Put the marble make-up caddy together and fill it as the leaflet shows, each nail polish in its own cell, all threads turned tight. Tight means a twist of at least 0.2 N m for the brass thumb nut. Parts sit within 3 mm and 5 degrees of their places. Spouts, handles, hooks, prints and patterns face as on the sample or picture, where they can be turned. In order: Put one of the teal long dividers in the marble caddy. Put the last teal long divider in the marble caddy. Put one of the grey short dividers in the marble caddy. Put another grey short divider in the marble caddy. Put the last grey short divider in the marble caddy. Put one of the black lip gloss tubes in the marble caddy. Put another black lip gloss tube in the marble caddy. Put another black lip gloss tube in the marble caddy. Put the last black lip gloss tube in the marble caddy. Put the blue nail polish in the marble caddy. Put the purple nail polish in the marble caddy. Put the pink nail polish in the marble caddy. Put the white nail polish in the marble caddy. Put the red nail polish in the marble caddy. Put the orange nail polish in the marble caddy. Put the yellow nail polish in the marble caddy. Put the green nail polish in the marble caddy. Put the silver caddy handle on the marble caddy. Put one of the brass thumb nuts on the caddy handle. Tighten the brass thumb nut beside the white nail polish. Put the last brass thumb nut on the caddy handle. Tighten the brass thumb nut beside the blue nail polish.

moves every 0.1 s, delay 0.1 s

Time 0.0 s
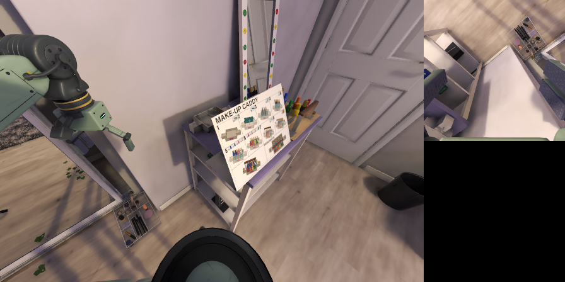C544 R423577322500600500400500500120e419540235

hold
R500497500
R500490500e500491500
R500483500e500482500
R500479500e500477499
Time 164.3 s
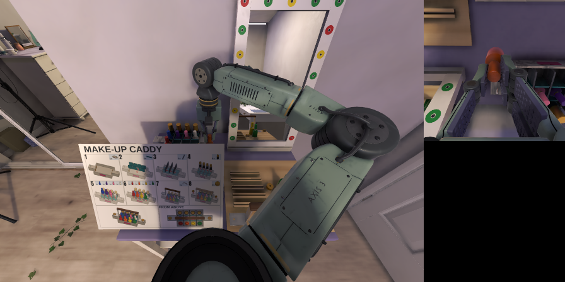C544 R495596359501600500400501500016e566546301

R448503522e461498535
R448504522e459499533
R450504521e459501529
R453503519e460502526
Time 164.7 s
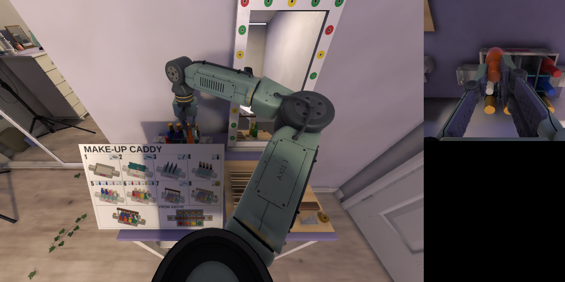C544 R473597368501600500400501499016e550545316

R458502517e463502521
R469502513e473502514
R482501509e483502508
R492500505e493501503
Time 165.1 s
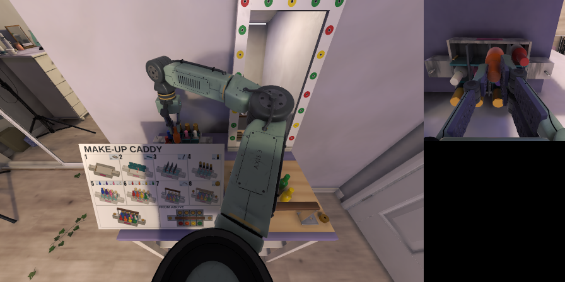C544 R458598374501600500400501500016e534546325

hold
hold
hold
R500505500500500499500
R500512500500500497500
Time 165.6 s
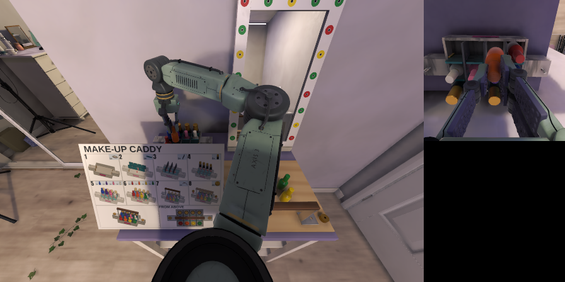C544 R457598375500600500400500499016e532546326

R499521500
R500527500
R500528500e504510502
R501525500
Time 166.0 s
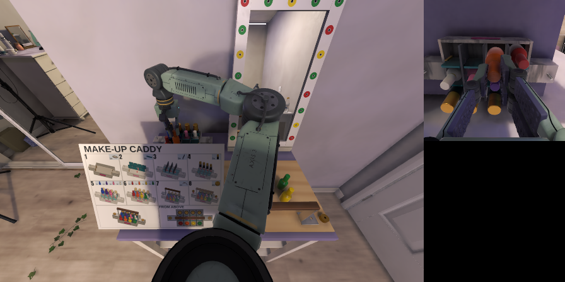C544 R456606375503600500400503500016e532549328

R500517500
R500511500
hold
hold
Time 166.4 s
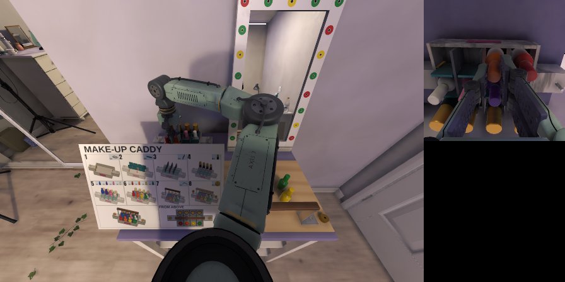C544 R457614375503600500400503499016e532553328

R500500500
hold
R500500500500500500510
hold
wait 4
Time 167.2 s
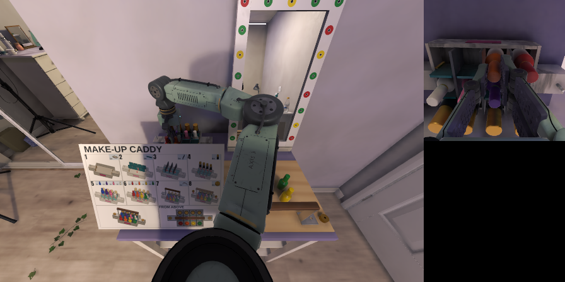C544 R456614375503600500400503499017e532553328

hold
hold
R500499500
R500494500
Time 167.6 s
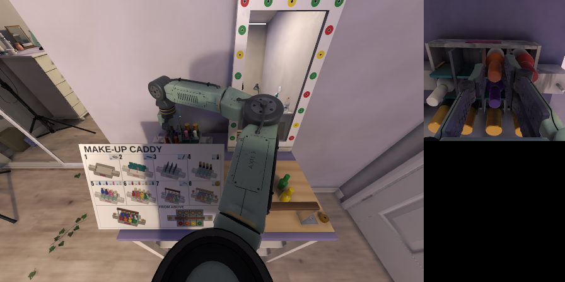C544 R456614375503600500400503499026e532553328

R501486500
R503472499
R509462497e505481491
R524466491e518480485
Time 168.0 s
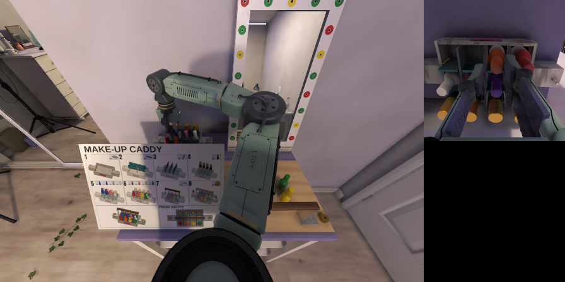C544 R457606374503600500400503499026e533551328

R540477485e534486478
R550491481e544496474
R554499480e547500470
R555504480e546502467
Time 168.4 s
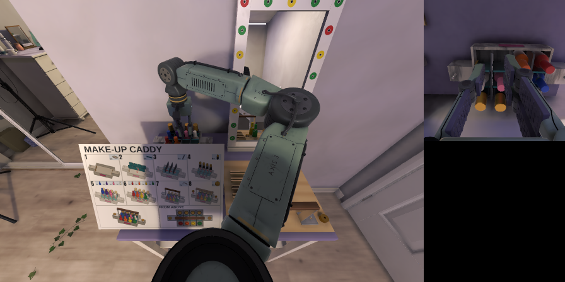C544 R474598368503600501400503500026e544545320

R554504480e543503465
R553504479499500500500e541506463
R554505478e539507461
R554505477e537508458
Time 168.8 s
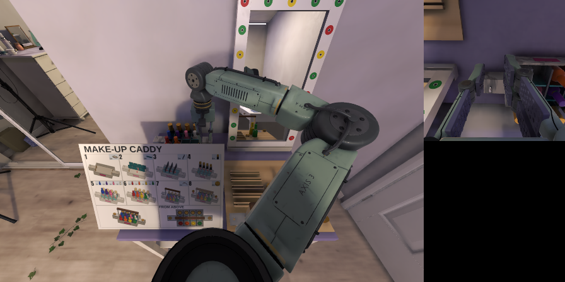C544 R496600360502600501400502499026e562546306

R553504476499500500500e534508456
R551504474e530509455
R550504472499500500500e527510453
R550504471e525510449
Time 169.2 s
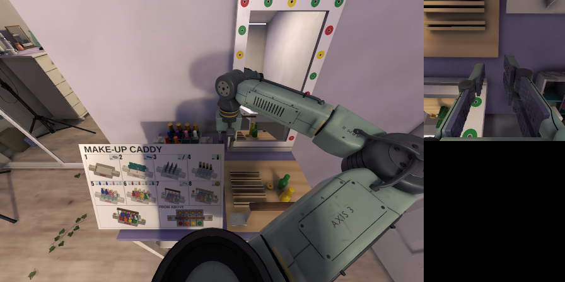C544 R517602350502600501400502499026e577550287

R549504469e521511449
R548504467500500500500e518512446
R546504466e514513446
R545504465499500500500e510512446
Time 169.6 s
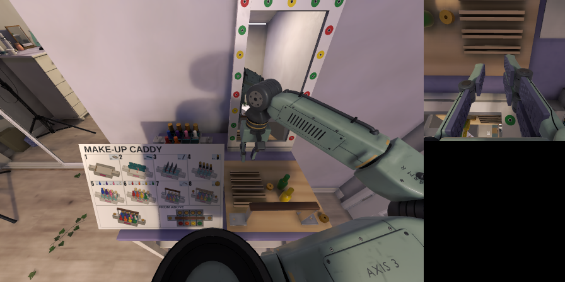C544 R537603337501600501400501499026e586555266

R544504464e506512447
R544504462e500502442
R543504463499500500500e495496442
R540503464e493499448
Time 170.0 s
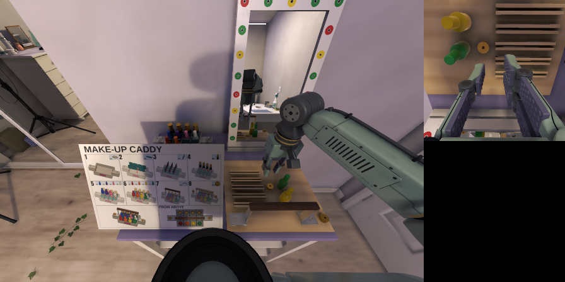C544 R556605322501600501400501499026e589559243

R536503469500500501500e493507457
R526503477
R518502485
R508500494
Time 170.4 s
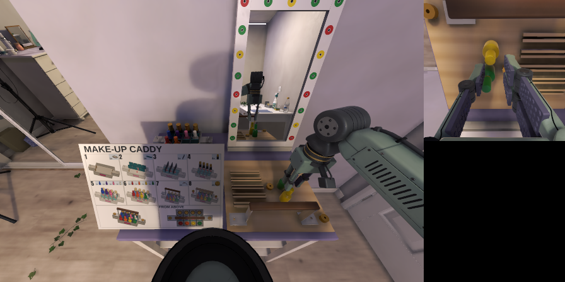C544 R569606311499600501400499499026e586561224

hold
hold
hold
R499505500
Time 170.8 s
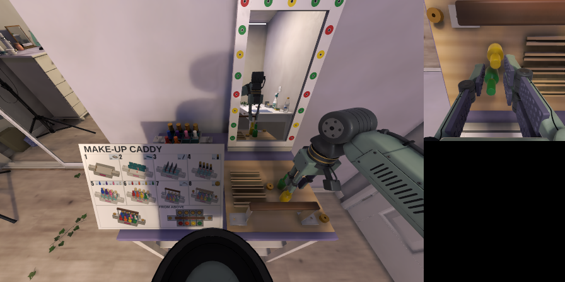C544 R570606310500600501400500499026e586561222

R500510500
R500517500
R500520501
R500518501
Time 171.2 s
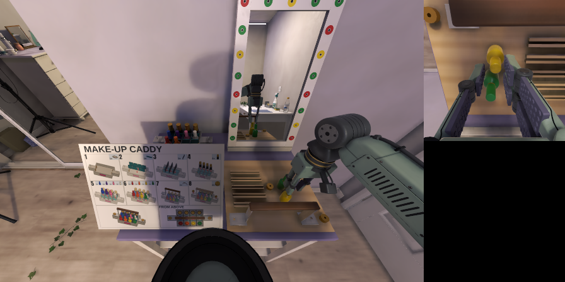C544 R570611310500600500400500499026e586563222

R500513500e500503499
R500507500
hold
hold
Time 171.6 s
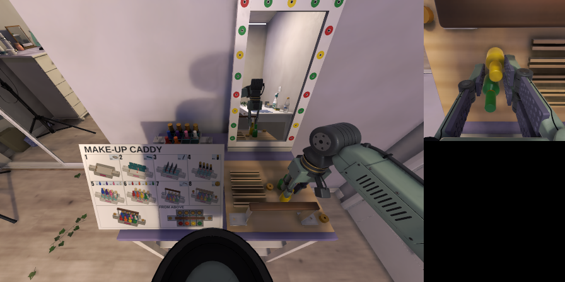C544 R570616310500600500400500499026e587566222

hold
R500500500500500499485
hold
hold
hold
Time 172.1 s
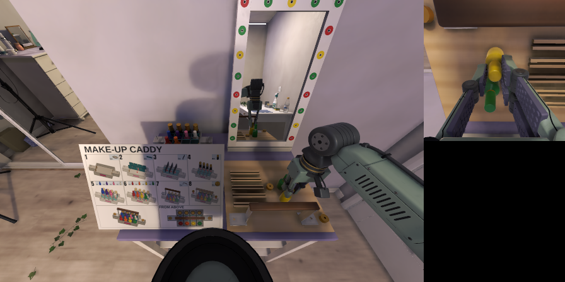C544 R570616310501600500400501499017e587566222

hold
hold
R500497500500500501494
R500491500
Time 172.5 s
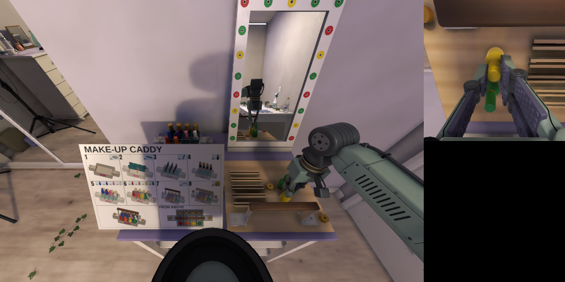C544 R570616310501600500400501499016e587566222

R495484504
R486477512
R475479522
R465486531e505482541
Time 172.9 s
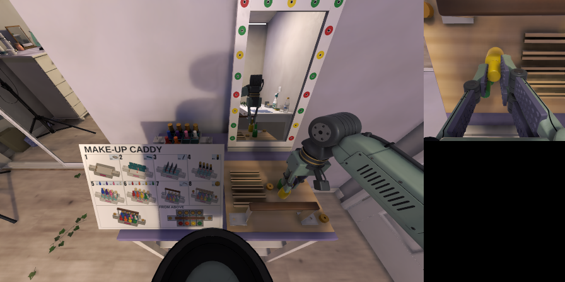C544 R566609313500600500400500499016e587563225

R460494535e504485548
R458496536e501485551
R457496537e499487553
R457496536e495487553
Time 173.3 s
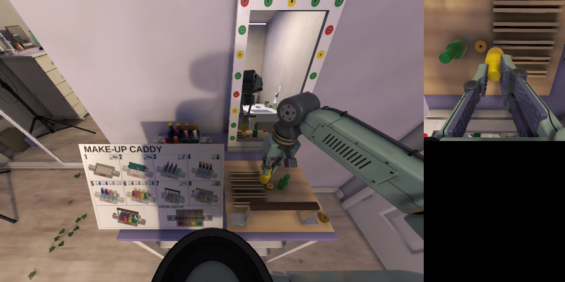C544 R550605327500600500400500499016e588556244

R456496536e492488553
R456496534e488489552
R454495534e485490552
R454496532e482491550
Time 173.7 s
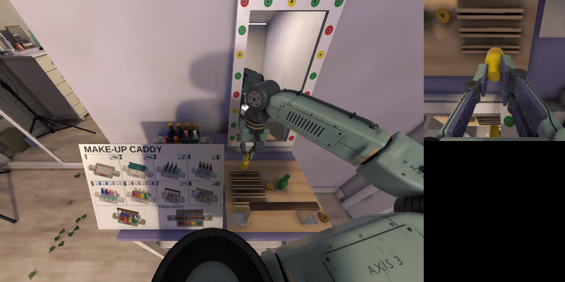C544 R532604342500600500400500499016e585551266

R453495530e479491549
R452495529e476492548
R451496528e473492546
R451496527e470493544
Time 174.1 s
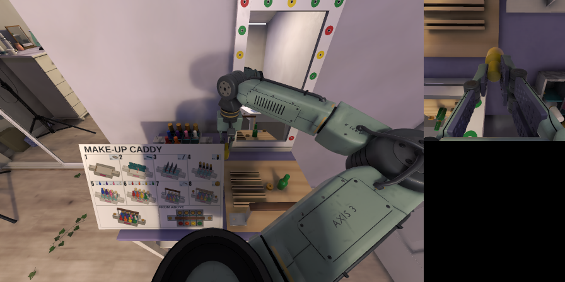C544 R513602354500600500400500499016e576547286

R450495526e469503545
R449495525e468512546
R450497523e466509541
R449496523e461500537
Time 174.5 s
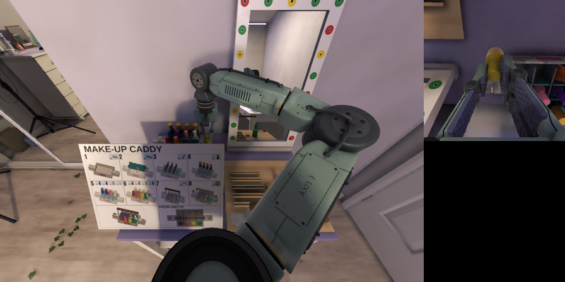C544 R492600364500600500400500499016e563547305

R450496522e459498533
R455496520e462498527
R465497516e469499520
R475497511e478499513
